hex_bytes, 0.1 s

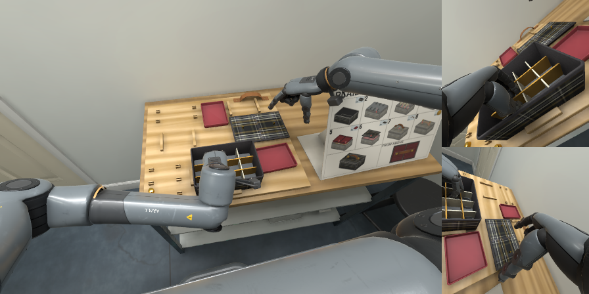R 215 474 468, 0 100 1, -81 -1 59, 70, tips 17 -13 122, 29 104 124, 6 44 75, -13 40 66. L -4 586 307, 0 100 7, 12 7 -99, 14, tips 16 -31 124, 25 -61 125, 6 -61 125, -13 -40 67. Base. Head -13 55. Camera 649, 0 82 57, 100 0 0

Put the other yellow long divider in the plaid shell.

81088A7E080080186F6937FA8358077FE7F18038008008008008008007EA7EB77080480280FDA08107F67FE800800800800800800800800800800800800800800
